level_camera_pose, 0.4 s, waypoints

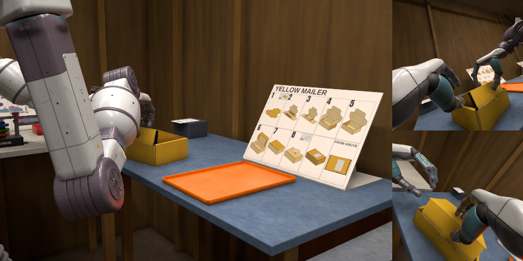R -194 243 1337, 6 95 32, 35 -32 88, 45, tips 22 25 153, 30 90 154, 6 91 154. L -317 226 1441, 81 55 -20, -59 78 -21, 34, tips 22 -31 153, 30 -85 155, 5 -86 154. Base. Camera 362, 0 19 98, 100 0 0
R451561584506595532535468588045t500500500i500500500m500500500 L421556610581555480441578479034t500500500i500500500m500500500 B500500500

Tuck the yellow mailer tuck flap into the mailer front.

R451561583500596529538474589044t499501499 L420546616581556483441578477034t500501500
